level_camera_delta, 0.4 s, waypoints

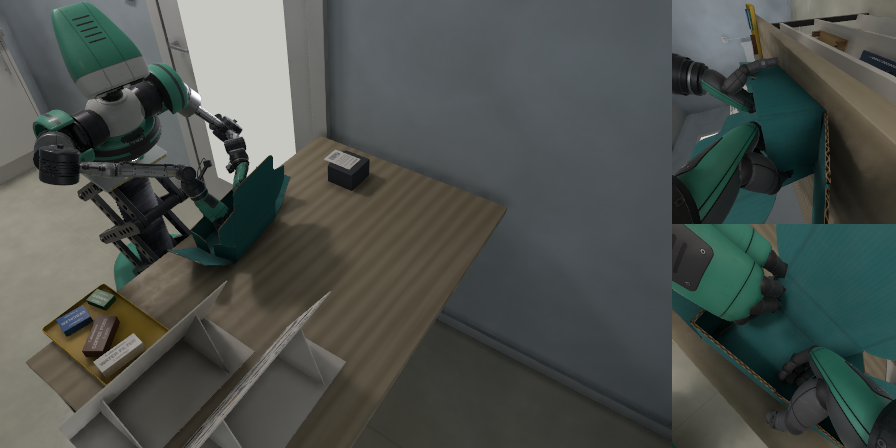R -412 1090 1155, -20 98 8, 91 22 -34, 45, tips 15 12 125, 21 70 124, 4 73 124, -13 76 122, -28 79 109. L -278 1057 1237, 75 51 -42, 49 0 87, 0, tips 16 -43 123, 21 -55 125, 4 -55 124, -12 -52 121, -28 -54 109. Base. Camera 1931, -1 69 73, 100 1 0

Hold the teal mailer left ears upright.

R503509497500500502457t502532493i500489498m500495499r500493500l500492500 L500506499496500492500t503473486i498517492m500506497r500503499l500500500 B500500500
